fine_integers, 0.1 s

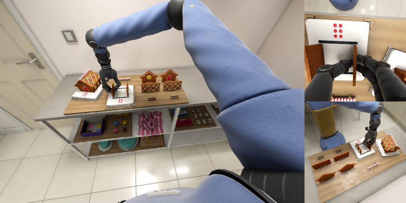R 840 90 74, 1 3 -100, 15 99 3, 2, tips 0 -15 176, 15 10 178, -15 11 178. Base. Camera 136 -24 615, 68 -18 -72, -26 -97 0
84034,9042,7447,2419,31221,438,245,0,-1491,17599,1517,954,17799,-1517,1055,17787,0,0,0

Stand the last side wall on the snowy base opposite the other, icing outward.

84068,9068,7123,2421,31212,430,0,0,-1589,17598,1517,853,17798,-1517,954,17786,-2,0,-2
